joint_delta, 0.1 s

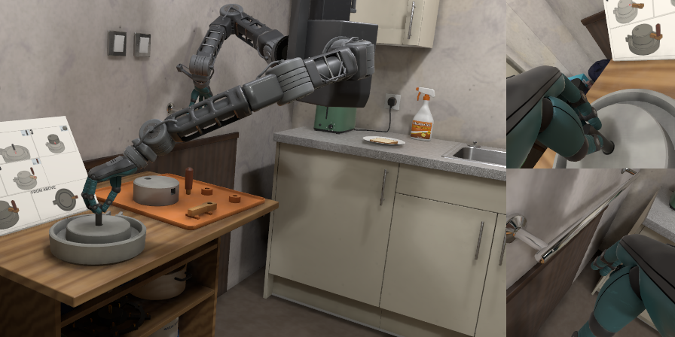R joints -24 116 4 138 -95 94 14, 302 -426 247, 19 -13 -97, -69 -72 -4, 96, tips 15 -12 123, 21 106 124, 4 106 125, -13 107 122. L joints 80 31 -112 52 60 -23 53, 768 288 110, 16 -1 -99, -99 0 -16, 6, tips 15 -35 124, 22 -55 125, 3 -57 125, -12 -51 122. Torso joints 510. Base. Camera 941 1542 518, -41 -88 -23, -91 40 7

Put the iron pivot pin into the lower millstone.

L492495501490497505500494t501486495i498507498m501506497r500500500 B500500500
